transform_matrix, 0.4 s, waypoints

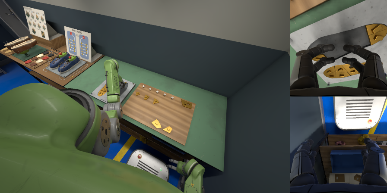R 189 -187 686, 0 0 -100, 0 100 0, 126, tips 18 -74 147, 18 74 147, -18 74 147, -18 -74 147. L 487 494 868, 3 4 -100, -93 37 -1, 19, tips 18 18 131, 18 -17 131, -18 -17 131, -18 17 131. Base. Head 27 54. Camera 96 34 1532, 52 26 -81, 46 -89 0
right matrix: -1.000 0.000 -0.002 0.189 0.000 1.000 -0.001 -0.187 0.002 -0.001 -1.000 0.686; gripper: 0.126; thumb: 0.018 -0.074 0.147; index: 0.018 0.074 0.147; middle: -0.018 0.074 0.147; ring: -0.018 -0.074 0.147
left matrix: -0.369 -0.929 0.030 0.487 -0.928 0.370 0.043 0.494 -0.051 -0.012 -0.999 0.868; gripper: 0.019; thumb: 0.018 0.018 0.131; index: 0.018 -0.017 0.131; middle: -0.018 -0.017 0.131; ring: -0.018 0.017 0.131
base: 0.000 0.000 0.000
head: 0.473 0.951

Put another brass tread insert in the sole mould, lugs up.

right matrix: -1.000 0.000 -0.001 0.189 0.000 1.000 0.000 -0.188 0.001 0.000 -1.000 0.686
left matrix: -0.328 -0.945 0.014 0.541 -0.943 0.328 0.049 0.353 -0.051 0.003 -0.999 0.868; thumb: 0.018 0.017 0.131; index: 0.018 -0.018 0.131
